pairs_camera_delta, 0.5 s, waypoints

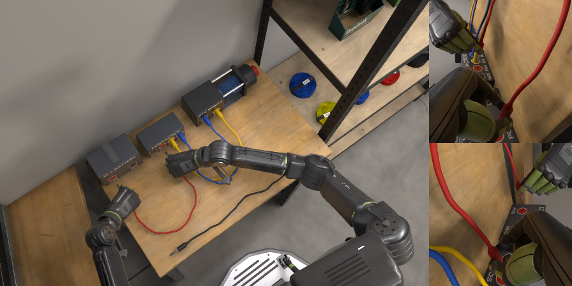R -137 63 1429, -41 -21 89, -79 57 -22, 2, tips 16 35 124, 16 59 126, 7 45 62, -10 43 56, -22 42 51. L -292 171 1388, -37 -24 90, -83 51 -20, 3, tips 16 -35 124, 16 -59 126, 7 -45 63, -10 -43 56, -22 -42 51. Base. Camera 1408, 1 -35 -94

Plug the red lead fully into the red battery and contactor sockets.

R: position x=+1 y=-1 z=+1 rotation rx=+0.0 ry=+0.0 rz=+0.1 grip=-2 thumb thumb_x=+2 thumb_y=+12 thumb_z=-4 index index_x=+1 index_y=-14 index_z=-5 middle middle_x=+0 middle_y=+0 middle_z=+0 ring ring_x=+0 ring_y=+0 ring_z=+0 little little_x=+1 little_y=-1 little_z=+0 | L: position x=+0 y=+0 z=+1 rotation rx=-0.1 ry=-0.1 rz=-0.1 grip=-3 thumb thumb_x=+2 thumb_y=-12 thumb_z=-4 index index_x=+2 index_y=+12 index_z=-4 middle middle_x=+0 middle_y=-1 middle_z=-1 ring ring_x=+0 ring_y=+0 ring_z=+0 little little_x=+0 little_y=+0 little_z=+0 | base forward=+0 left=+0 turn_left=+0.0
